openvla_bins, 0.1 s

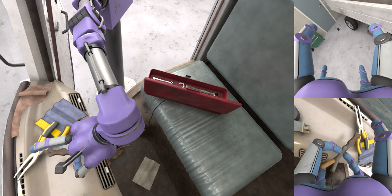R -220 170 542, -62 46 64, -9 -85 52, 11, tips 0 -19 163, 115 0 177, 1 12 163, -115 1 177. L 452 -1190 1103, 78 18 59, 27 76 -59, 195, tips 0 110 179, 110 0 179, 0 -110 179, -110 0 179. Camera 817, 8 -50 -86

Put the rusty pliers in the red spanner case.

135 123 129 132 125 124 0 128 128 128 128 128 128 128 128 128 128 128 128 128 128 128 128 128 128 255 128 128 128 128 128 128 128 128 128 128 128 128
